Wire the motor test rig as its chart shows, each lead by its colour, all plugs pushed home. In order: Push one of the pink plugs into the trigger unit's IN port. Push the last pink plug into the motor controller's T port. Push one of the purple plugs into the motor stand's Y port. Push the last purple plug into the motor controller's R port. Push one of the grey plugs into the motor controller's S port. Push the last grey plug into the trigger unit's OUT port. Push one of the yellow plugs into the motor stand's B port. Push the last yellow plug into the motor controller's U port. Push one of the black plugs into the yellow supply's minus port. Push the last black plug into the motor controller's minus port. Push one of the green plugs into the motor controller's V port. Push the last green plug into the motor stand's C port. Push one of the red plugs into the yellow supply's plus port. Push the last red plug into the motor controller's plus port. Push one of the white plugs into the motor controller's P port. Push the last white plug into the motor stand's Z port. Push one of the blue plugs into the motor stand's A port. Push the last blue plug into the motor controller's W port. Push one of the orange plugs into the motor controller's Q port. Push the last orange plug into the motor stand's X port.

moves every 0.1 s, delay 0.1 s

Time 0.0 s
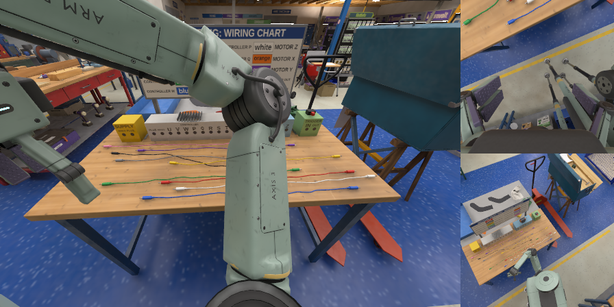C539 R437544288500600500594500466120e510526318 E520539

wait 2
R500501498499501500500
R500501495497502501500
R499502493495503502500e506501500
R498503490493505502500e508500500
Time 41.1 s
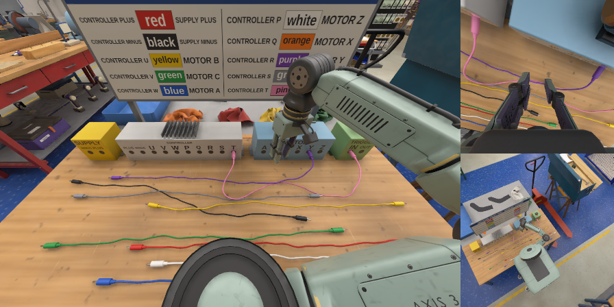C546 R537590338500600502593499536028e583548259 E500546

R446500498500487501500e493500533
R448500498499488501500e491501536
R447500497499487500500e487496537
R448500498500487500500e484492536
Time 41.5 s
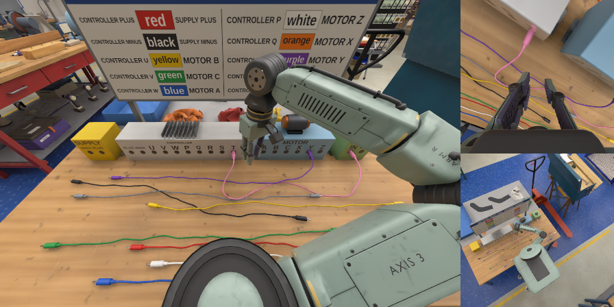C546 R514590336499600501585500553028e580546273 E500546

R446500498500487501500e481491537
R448500497500487501500e478491536
R448500497500487501500e474494539
R448500498500487501500e471500542
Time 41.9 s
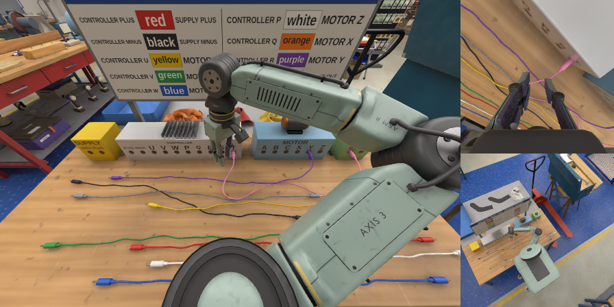C546 R490590335499600501572500569028e571542289 E500546

R447500498500487501500e468502543
R448500497500488500500e464510546
R447500497500487500500
R448501498500487501500
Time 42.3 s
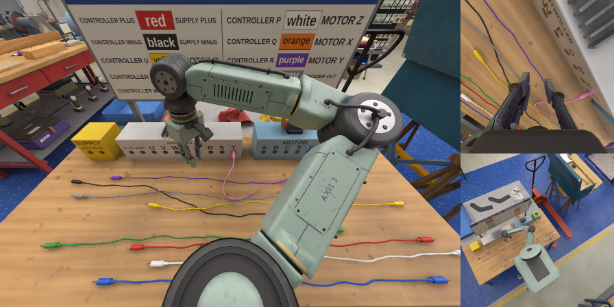C546 R467590334499600501557500582028e556543309 E500546

R448500498500488501500
R448500498501488501500e454495524
R448500498501487501500e453494520
R448499497500487501500e452497518
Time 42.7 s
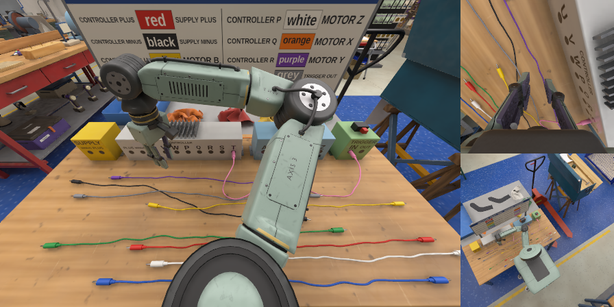C546 R444590333499600501541500591028e536542323 E500546

R447500497500487500500e450498516
R448501498501487500500e450501513
R448502498501487501500e450503510
R448505498500487501500e451505507
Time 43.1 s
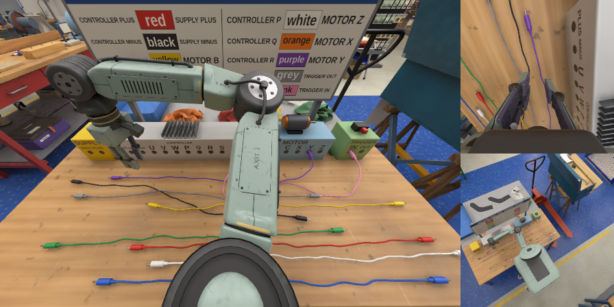C546 R421591332500600500521500598028e513542330 E500546

R452510497500488501500e454508505
R459516497501489501500e462511504
R468517498501491501500e471512503
R479514500500494501500e481508501
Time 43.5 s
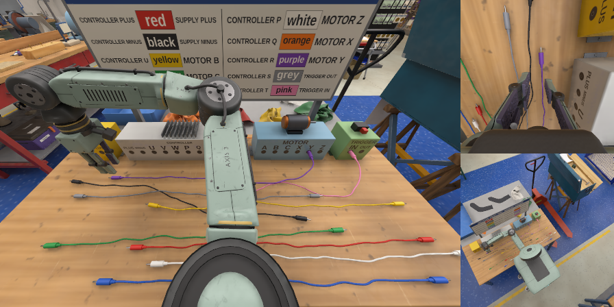C546 R401596330499600500504500600028e492545332 E500546

R487509500500496501500
hold
hold
hold
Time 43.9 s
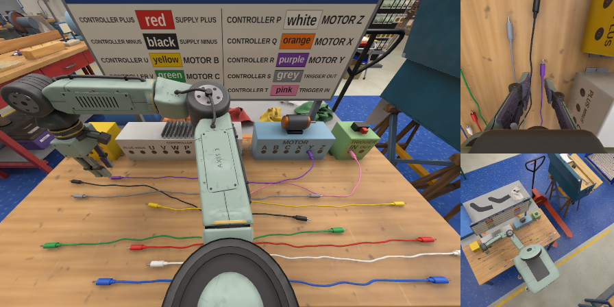C546 R396599330499600500499500600028e486547333 E500546

hold
R500508503
R500516506500500501496
R500523507
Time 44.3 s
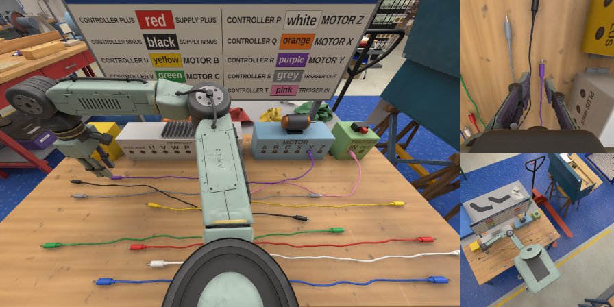C546 R396601331498600500499500600028e487548333 E500546

R500525506500499501500
R500523504
R500518502e502506502
R500513500
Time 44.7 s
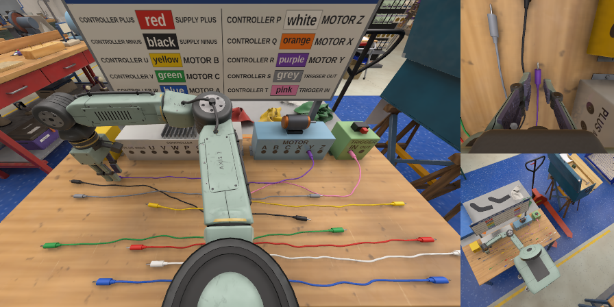C546 R396611333497600500498500600024e488554335 E500546

R500509500
R500505500
hold
R500500499500500500476
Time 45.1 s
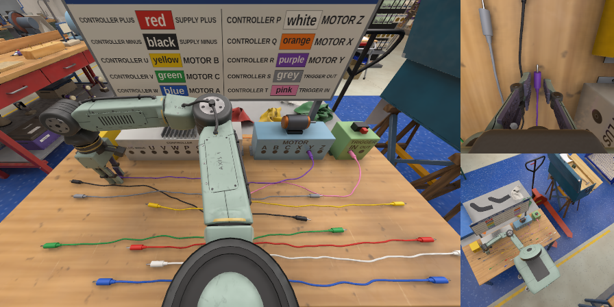C546 R396615333497600500498500600024e488556335 E500546

hold
R500500500
hold
hold
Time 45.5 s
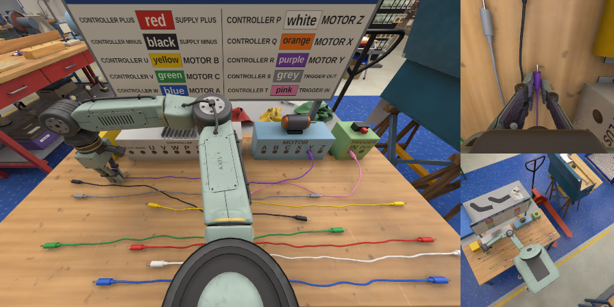C546 R396615333497600500498500600013e488556335 E500546

hold
hold
hold
R504490500500502500500
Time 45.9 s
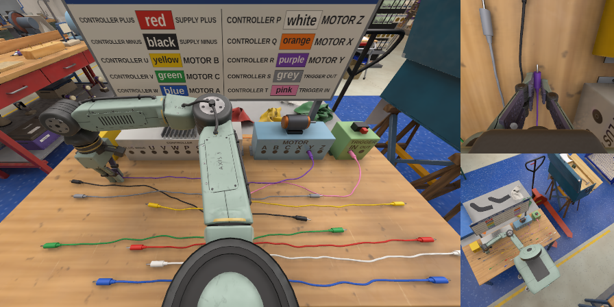C546 R396615333497600500498500600012e488556335 E500546

R509478500500506500500
R515468501500511500500e515481496
R521465502500515500500e520477494
R524468502500517500500e523480494
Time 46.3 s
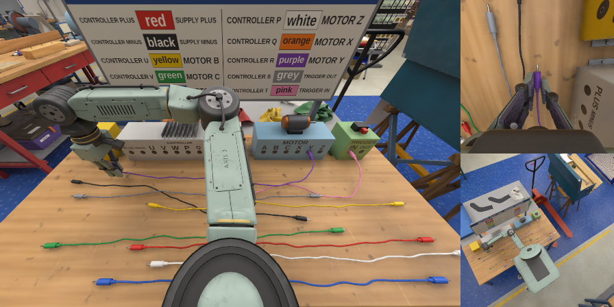C546 R401604333497600501510500599012e492551334 E500546

R527472502500518500500e524490497
R530478502500519499500e525499499
R532485502499519499500
R535490502499519499500
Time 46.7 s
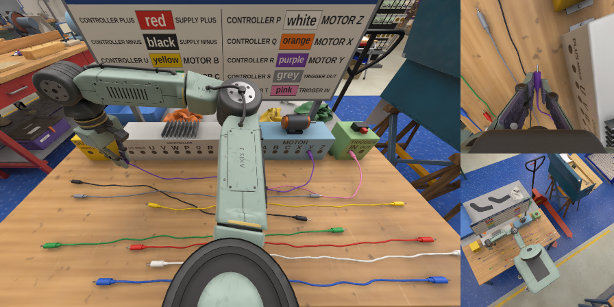C546 R413593334497600502538500593012e503546333 E500546

R537494501500518500500
R538497500500518500500e537493490
R540499500499519499500e538493488
R540500500499519499500e538495486
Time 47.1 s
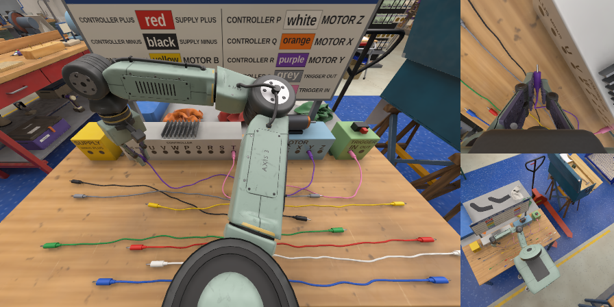C546 R430590334497600503562500578012e519544329 E500546

R540501501500519499500e537496484
R539500501500518500500e536498483
R540500500499519500500e536499481
R541500500499519499500e535498479
